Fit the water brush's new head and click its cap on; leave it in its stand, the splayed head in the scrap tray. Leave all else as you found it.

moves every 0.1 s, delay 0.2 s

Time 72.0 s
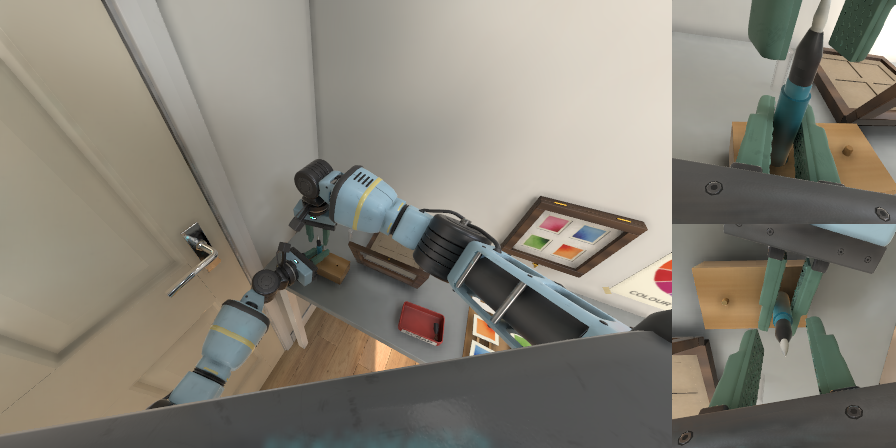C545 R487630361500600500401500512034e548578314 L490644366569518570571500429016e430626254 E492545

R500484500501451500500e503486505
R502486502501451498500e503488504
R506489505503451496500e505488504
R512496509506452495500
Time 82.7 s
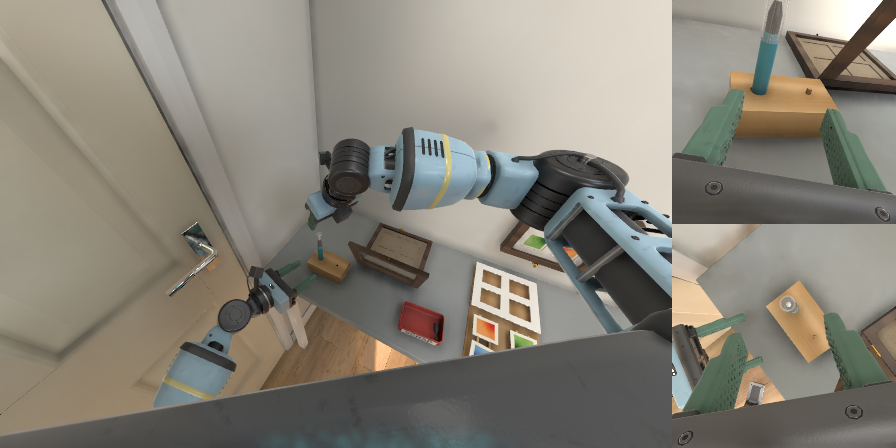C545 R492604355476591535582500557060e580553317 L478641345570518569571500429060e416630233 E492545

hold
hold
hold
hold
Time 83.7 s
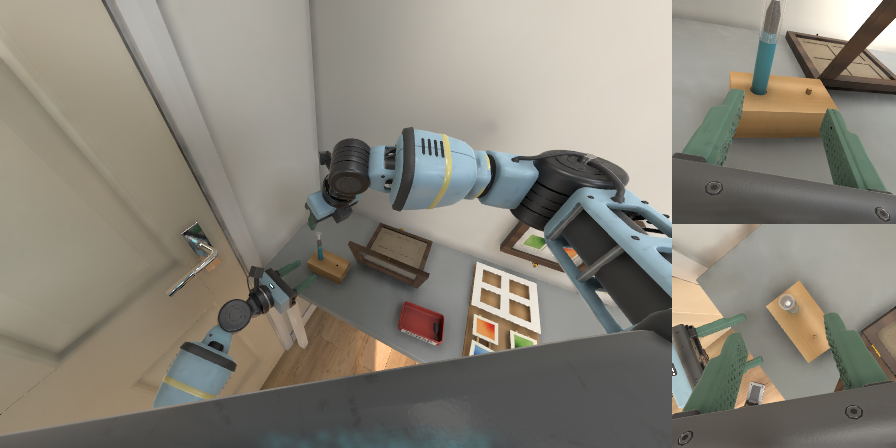C545 R492604355476591535582500557060e580553317 L478642345570518569571500429060e416630233 E492545

done
